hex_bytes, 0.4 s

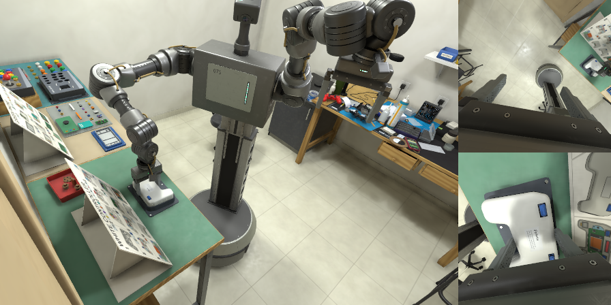R -231 858 768, 0 100 -1, -75 -1 -66, 78. L 318 296 567, 0 100 0, -93 0 37, 110. Camera 914, 8 63 77, 99 -12 0

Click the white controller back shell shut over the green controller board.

7F67FF802808801801288801801800800800800000
